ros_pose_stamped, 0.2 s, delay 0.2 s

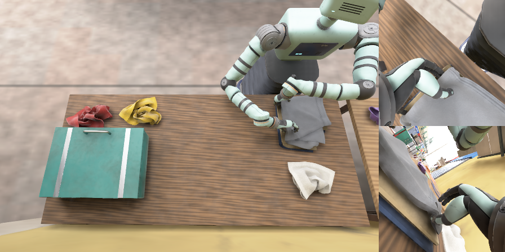R 498 -87 71, 26 55 -80, 0 83 56, 36, tips 12 15 104, 18 64 105, 3 64 105. L 325 -90 69, 0 67 -74, 0 74 67, 36, tips 13 -15 104, 18 -63 105, 3 -63 105. Base. Camera 848 -619 1135, -33 -1 -94, -1 100 -1
right_pose: {position: {x: 0.4980, y: -0.0868, z: 0.0714}, orientation: {x: 0.039, y: 0.947, z: 0.293, w: 0.126}}
right_gripper: {position: 0.0362}
right_thumb: {thumb_x: 0.0124, thumb_y: 0.0149, thumb_z: 0.1041}
right_index: {index_x: 0.0179, index_y: 0.0637, index_z: 0.1050}
right_middle: {middle_x: 0.0033, middle_y: 0.0636, middle_z: 0.1053}
left_pose: {position: {x: 0.3250, y: -0.0904, z: 0.0689}, orientation: {x: 0.000, y: 0.934, z: 0.358, w: 0.001}}
left_gripper: {position: 0.0357}
left_thumb: {thumb_x: 0.0125, thumb_y: -0.0150, thumb_z: 0.1045}
left_index: {index_x: 0.0177, index_y: -0.0632, index_z: 0.1054}
left_middle: {middle_x: 0.0035, middle_y: -0.0633, middle_z: 0.1053}
base: {forward: 0.0000, left: 0.0000, turn_left: 0.000}

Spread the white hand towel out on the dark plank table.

right_pose: {position: {x: 0.4924, y: -0.1000, z: 0.0898}, orientation: {x: 0.039, y: 0.947, z: 0.293, w: 0.126}}
right_gripper: {position: 0.0360}
right_thumb: {thumb_x: 0.0123, thumb_y: 0.0150, thumb_z: 0.1043}
right_index: {index_x: 0.0179, index_y: 0.0644, index_z: 0.1050}
right_middle: {middle_x: 0.0033, middle_y: 0.0641, middle_z: 0.1052}
left_pose: {position: {x: 0.3250, y: -0.1062, z: 0.0854}, orientation: {x: 0.001, y: 0.934, z: 0.358, w: 0.001}}
left_gripper: {position: 0.0356}
left_thumb: {thumb_x: 0.0124, thumb_y: -0.0153, thumb_z: 0.1045}
left_index: {index_x: 0.0175, index_y: -0.0639, index_z: 0.1054}
left_middle: {middle_x: 0.0033, middle_y: -0.0640, middle_z: 0.1050}
base: {forward: 0.0000, left: -0.0002, turn_left: 0.000}
